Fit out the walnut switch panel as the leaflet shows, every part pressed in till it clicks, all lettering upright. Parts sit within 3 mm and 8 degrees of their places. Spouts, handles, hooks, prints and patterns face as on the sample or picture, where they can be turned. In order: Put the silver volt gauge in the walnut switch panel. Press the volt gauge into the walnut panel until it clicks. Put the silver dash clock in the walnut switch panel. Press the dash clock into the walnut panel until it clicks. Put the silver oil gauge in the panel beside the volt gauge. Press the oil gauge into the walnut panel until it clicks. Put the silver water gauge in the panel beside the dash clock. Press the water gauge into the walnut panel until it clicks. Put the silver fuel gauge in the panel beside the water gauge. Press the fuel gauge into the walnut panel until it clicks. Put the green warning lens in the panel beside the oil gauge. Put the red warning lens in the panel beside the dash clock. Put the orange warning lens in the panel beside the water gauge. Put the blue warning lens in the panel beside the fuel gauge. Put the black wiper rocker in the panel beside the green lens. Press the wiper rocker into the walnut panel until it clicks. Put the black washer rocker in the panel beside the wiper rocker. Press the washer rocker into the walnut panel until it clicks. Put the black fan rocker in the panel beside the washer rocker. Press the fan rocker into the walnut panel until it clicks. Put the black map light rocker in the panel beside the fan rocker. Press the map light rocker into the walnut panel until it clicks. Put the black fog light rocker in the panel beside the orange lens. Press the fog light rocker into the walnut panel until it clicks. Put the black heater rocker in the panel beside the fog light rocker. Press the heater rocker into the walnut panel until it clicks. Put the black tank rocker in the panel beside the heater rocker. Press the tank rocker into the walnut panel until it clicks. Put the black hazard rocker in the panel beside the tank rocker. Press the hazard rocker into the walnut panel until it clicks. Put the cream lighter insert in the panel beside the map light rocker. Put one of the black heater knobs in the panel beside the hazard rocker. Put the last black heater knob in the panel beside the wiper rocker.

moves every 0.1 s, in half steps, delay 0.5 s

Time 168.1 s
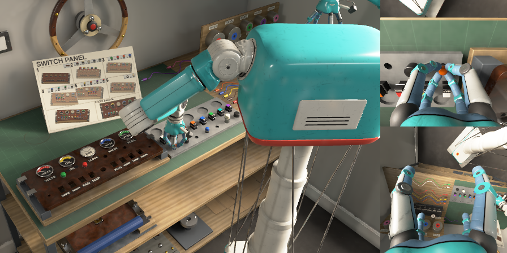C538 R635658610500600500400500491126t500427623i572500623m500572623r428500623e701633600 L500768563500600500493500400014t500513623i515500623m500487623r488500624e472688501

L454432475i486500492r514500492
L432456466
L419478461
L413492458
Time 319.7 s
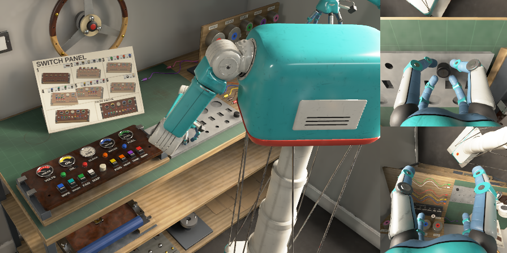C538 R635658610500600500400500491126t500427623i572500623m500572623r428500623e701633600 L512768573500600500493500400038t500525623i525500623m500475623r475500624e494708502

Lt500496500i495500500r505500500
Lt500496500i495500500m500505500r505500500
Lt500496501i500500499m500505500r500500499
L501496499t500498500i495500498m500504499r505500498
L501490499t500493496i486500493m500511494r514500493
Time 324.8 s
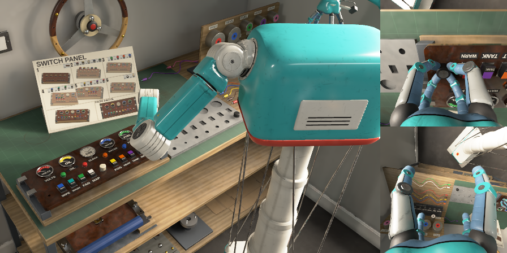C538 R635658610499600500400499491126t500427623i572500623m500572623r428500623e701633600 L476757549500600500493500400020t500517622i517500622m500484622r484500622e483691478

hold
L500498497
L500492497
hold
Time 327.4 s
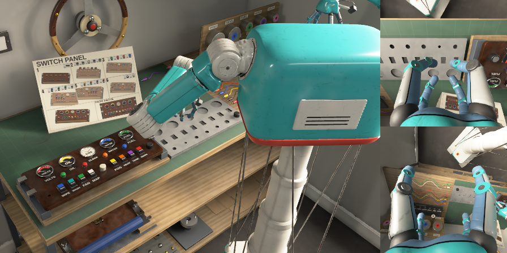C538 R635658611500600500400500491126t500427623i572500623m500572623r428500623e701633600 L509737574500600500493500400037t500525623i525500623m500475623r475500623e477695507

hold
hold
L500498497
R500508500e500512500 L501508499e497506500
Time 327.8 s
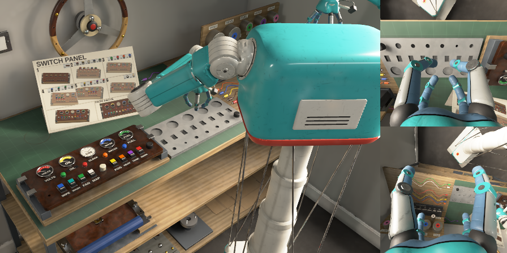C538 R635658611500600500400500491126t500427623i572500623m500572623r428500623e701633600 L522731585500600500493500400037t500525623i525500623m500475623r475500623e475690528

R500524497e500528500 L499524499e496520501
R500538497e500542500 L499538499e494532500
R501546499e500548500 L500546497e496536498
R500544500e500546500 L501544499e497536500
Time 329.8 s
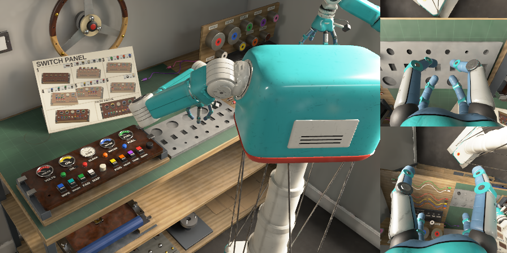C538 R634675610500600500400500491126t500427623i572500623m500572623r428500623e700651600 L526750588501600500493500400037t500525623i525500623m500475623r475500623e475705533

L578516562
L579516560503502500500
L575516559
L562516548
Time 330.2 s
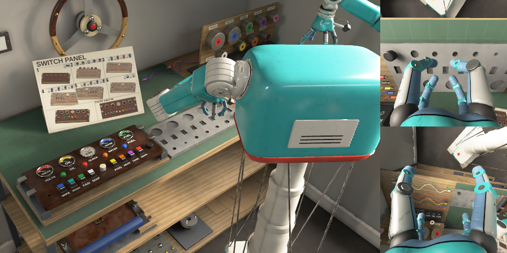C538 R635676610500600500400500491126t500427623i572500623m500572623r428500623e700651600 L543754601501600499493499400037t500525623i525500623m500475623r475500623e489710549

L549516537
L528512521
L507506504
L500500497
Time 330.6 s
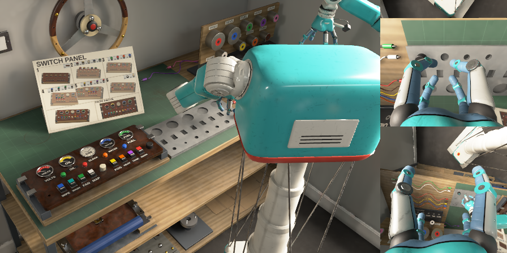C538 R635676611500600500400500491126t500427623i572500623m500572623r428500623e700651600 L560758615500600500492500400037t500525623i525500623m500475623r475500623e506710562

hold
hold
hold
L501510499499498501500
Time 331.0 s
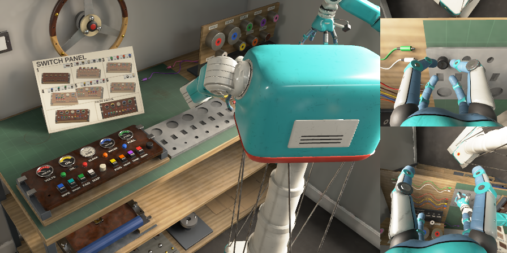C538 R635676611500600500400500491126t500427623i572500623m500572623r428500623e700651600 L569761622500600500492500400037t500525623i525500623m500475623r475500623e518709569

L501522499
L503524500
L501520499501500501500
L500510497
hold
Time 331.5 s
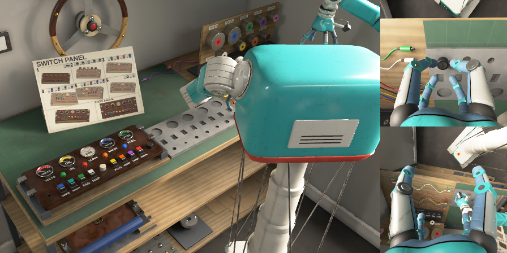C538 R635676611500600500400500491126t500427623i572500623m500572623r428500623e700651600 L569761622501600500492500400037t500525623i525500623m500475623r475500623e518709568

hold
L501498499t500496500i495500500m500504500r505500500
L501500499m500505500
Lt500496500i494500500r506500500
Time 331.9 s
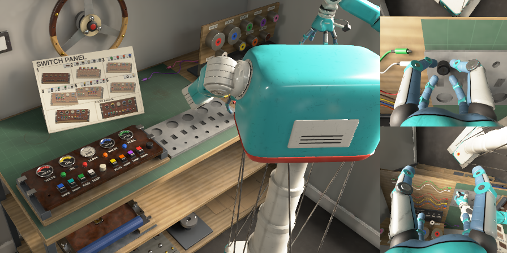C538 R635676611500600500400500491126t500427623i572500623m500572623r428500623e700651600 L569767622500600500493500400037t500525623i525500623m500475623r475500623e520710568

Lt500496500i494500500m500505500r506500500
Lt500496500i494500500m500505500r506500500
Lt500496500i499500499m500505500r501500499
Lt500499499i497500498m500502499r504500498
Lt500494497i488500494m500509495r512500494
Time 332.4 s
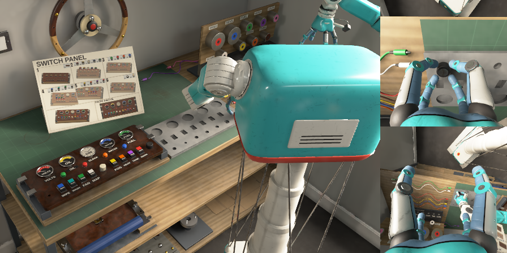C538 R635676611500600500400500491126t500427623i572500623m500572623r428500623e700651600 L569768622499600500493500400030t500522623i521500623m500479623r479500623e520710568

L501490499t500489494i481500490m500517490r519500490
L500478497t500486493i477500488m500521489r523500488
L493458493m500519489
L482444484
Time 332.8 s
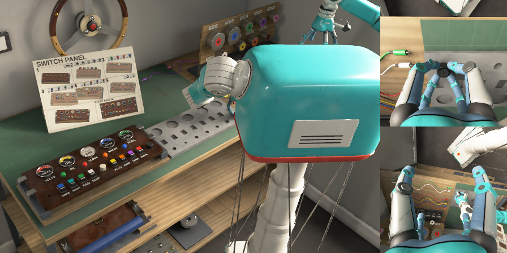C538 R635676610500600500400500491126t500427623i572500623m500572623r428500623e700651600 L569767622499600500493500400024t500519623i519500624m500482624r481500624e520710568

L457448463m500519490
L432460443
L420472433
L417480430e411502444
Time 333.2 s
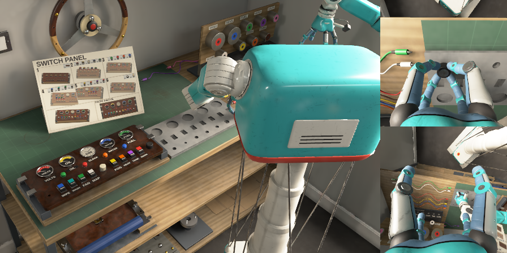C538 R635676611500600500400500491126t500427623i572500623m500572623r428500623e700651600 L569766621499600500493500400021t500518622i517500623m500483622r483500623e520710568

L418486428e404482448
L418486431e407474442
L417484430
L417486430
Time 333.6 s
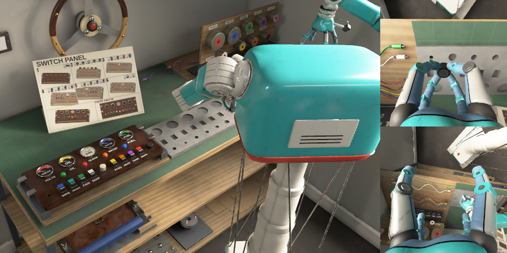C538 R635676611499600500400499491126t500427623i572500623m500572623r428500623e701651600 L560755614499600500493500400021t500518622i517500623m500483622r483500623e509710564

R500498497 L420486430
L418484431
L418484431
L418486431
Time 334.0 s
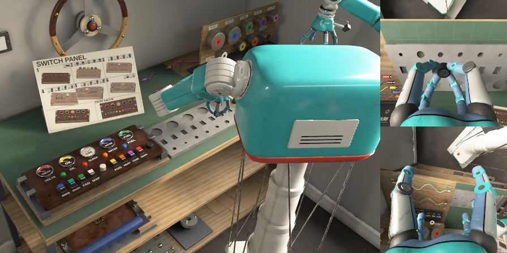C538 R635676611499600500400500491126t500427623i572500623m500572623r428500623e700651600 L542752599499600501493501400021t500518622i517500623m500483622r483500623e488708551

L418486431497500500500
L418486431e456430404
L418486431e466422403
L417488430500500500500
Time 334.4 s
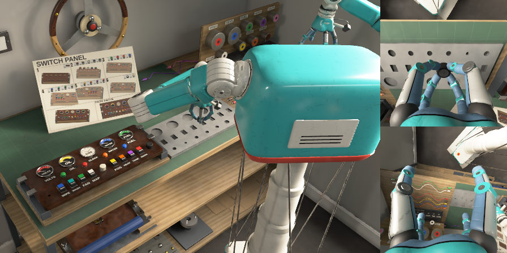C538 R635676611500600500400500491126t500427623i572500623m500572623r428500623e700651600 L524749584500600501493501400021t500518622i517500623m500483622r483500623e472701533

L421492434
L425496436
L428498439e502412443
L431498442e513460427
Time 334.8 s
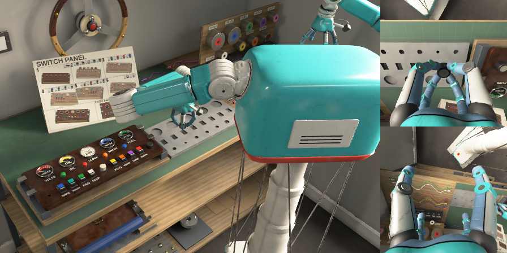C538 R635676610500600500400500491126t500427623i572500623m500572623r428500623e700651600 L505747569500600500493500400021t500518622i517500623m500483622r483500623e461687513

L425500439e524496409
L417500433500500500500e532508403
L416498431e542528402
L416496431e552550404
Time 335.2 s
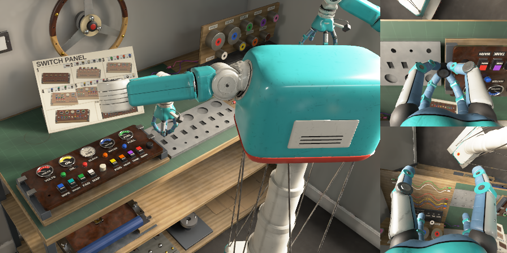C538 R635676610500600500400500491126t500427623i572500623m500572623r428500623e700651600 L488745555500600500493500400021t500518622i517500623m500483622r483500623e456663495

L414498433e553558422
L414498433e551558441
L415498434e548558455
L415498434500500503500e542560471
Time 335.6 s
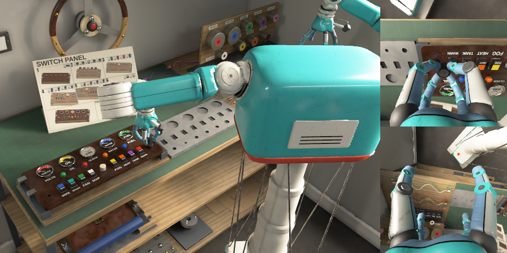C538 R635676610500600500400500491126t500427623i572500623m500572623r428500623e700651600 L471745541500600500493500400021t500518622i517500623m500483622r483500623e461659477

L417500433e529542484
L417500433e511516495
L417498433e497492500
L415498434e490490507
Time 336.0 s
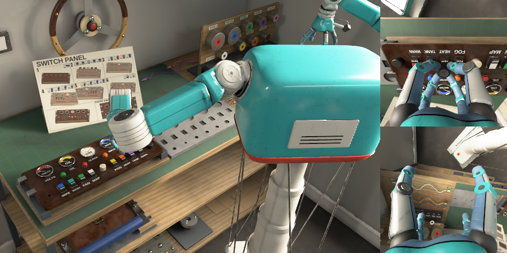C538 R635676610500600500400500491126t500427623i572500623m500572623r428500623e700651600 L452745526500600500493500400021t500518622i517500623m500483622r483500623e472670459

L414498433
L414498433
L414498433
L414500433
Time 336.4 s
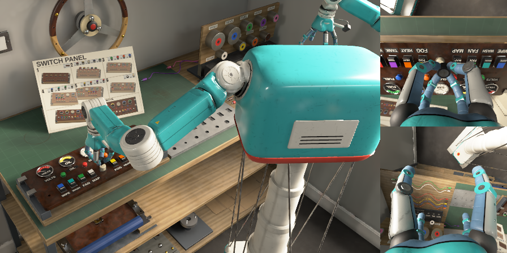C538 R635676610500600500400500491126t500427623i572500623m500572623r428500623e700651600 L434745511500600500494500400021t500518622i517500623m500483622r483500623e479679455

L435502446t500486493i479501489r522501488
L470500474
Li479501489r522501488
Li479501489r522501488
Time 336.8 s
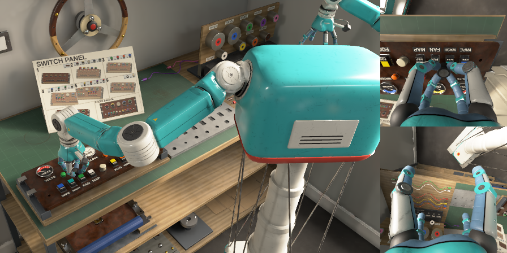C538 R635676610500600500400500491126t500427623i572500623m500572623r428500623e700651600 L415745496500600501493501400021t500518622i517500623m500483622r483500623e476677458

Li479501489r522501488
Li479501489r522501488
L497502497i479501489r522501488
L485514487i479501489r522501488
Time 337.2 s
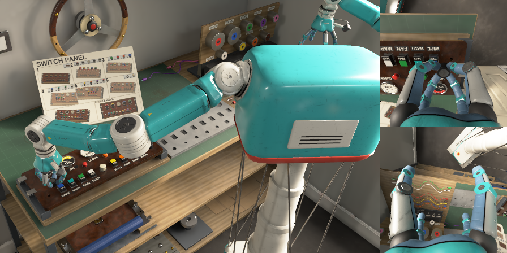C538 R634676610500600500400500491126t500427623i572500623m500572623r428500623e700651600 L402746485500600501493501400021t500518622i517500623m500483622r483500623e470677465

L471524478i479501489r522501488
L478520482i479501489r522501488
L493510493i479501489r522501488
L500502497i479501489r522501488
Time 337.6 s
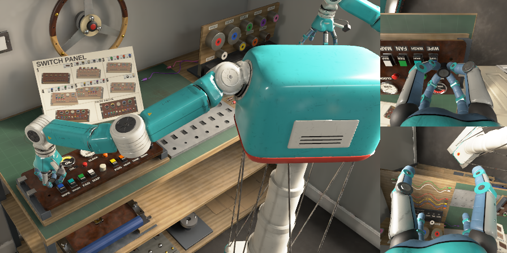C538 R635676610500600500400500491126t500427623i572500623m500572623r428500623e700651600 L402746485500600500493500400021t500517622i517500623m500483622r483500623e470677465

L501500499i479501489r522501488
L500500500i479501489r522501488
Li479501489r522501488
Li479501489r522501488
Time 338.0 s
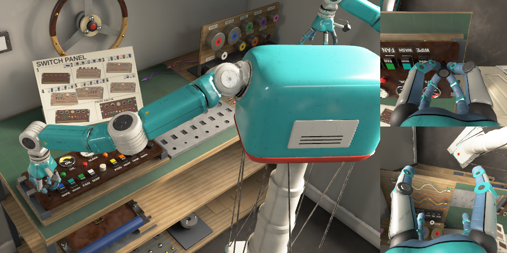C538 R634676610500600500400500491126t500427623i572500623m500572623r428500623e700651600 L398750482500600501493501400021t500517622i517500623m500483622r483500623e468680471

Li479501489r522501488
L500498500i479501489r522501488
L500502500499500499500i479501489r522501488
L501506501i479501489r522501488
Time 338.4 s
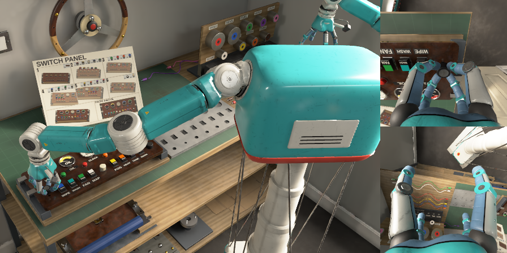C538 R635676610500600500400500491126t500427623i572500623m500572623r428500623e700651600 L398751481500600500493500400021t500517622i517500623m500483622r483500623e468680471

L501508501497500500500i479501489r522501488
L501508499i479502489r522502488
L501508499500500500500i479502489r522502488
L500510500i479502489r522502488
L500510500i479502489r522502488
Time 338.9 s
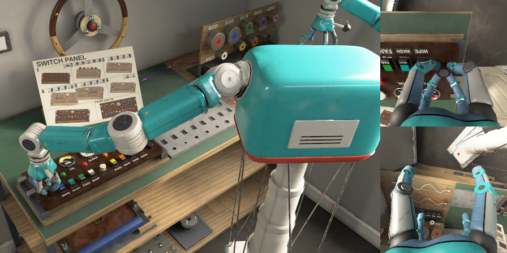C538 R635676610500600500400500491126t500427623i572500623m500572623r428500623e700651600 L398751482500600500493500400021t500517622i517500623m500483622r483500623e468680472

Li479502489r521502488
Li479502489r521502488
Li479502489r521502489
Li479502489r521502489
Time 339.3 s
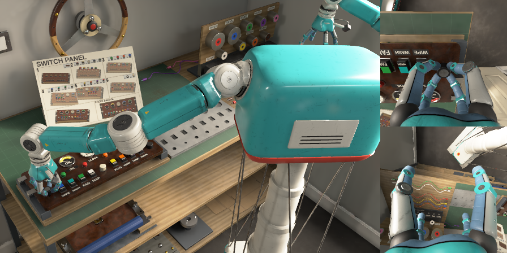C538 R635676610499600500400499491126t500427623i572500623m500572623r428500623e700651600 L398753482500600499493499400021t500517622i517500623m500483622r483500623e467681472

L500504500i479502489r521502489
L500496500i479502489r521502489
L500490500i479502489r521502489
L500486500i479502489r522502488
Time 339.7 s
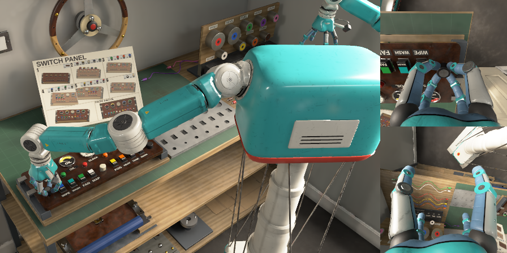C538 R635676610499600500400499491126t500427623i572500623m500572623r428500623e700651600 L398753482500600499493499400021t500517622i517500623m500483622r483500623e467681473

Li479502489r522502488
L501496499i479502489r522502488
Li479502489r522502488
Li479502489r522502488
Li479502489r521502488
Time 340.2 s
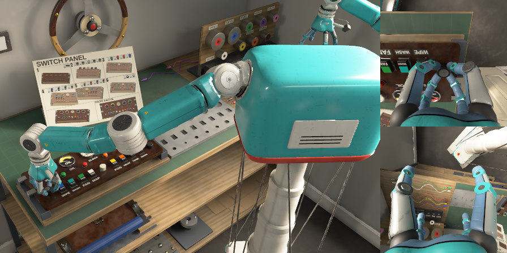C538 R634676610500600500400500491126t500427623i572500623m500572623r428500623e700651600 L398752482500600499493499400021t500517622i517500623m500483622r483500623e468681472

Li479502489r521502488
L500500500i479502489r522502488
L499502499i479502489r522502489
L500504497i479502489r521502489
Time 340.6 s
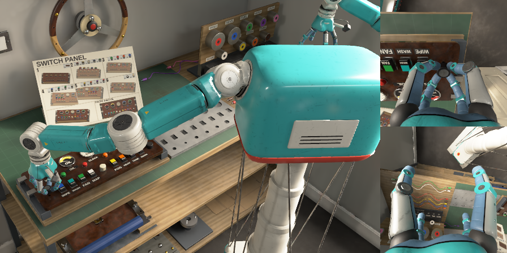C538 R634676610500600500400500491126t500427623i572500623m500572623r428500623e700651600 L398751482500600499493499400021t500518622i517500623m500483622r483500623e468680471

L501506499i479502489r522502488
L501508499i479502489r522502488
L499508499i479502489r522502488
L499508499i479502489r522502488
L500504500i479502489m501519490r522502488
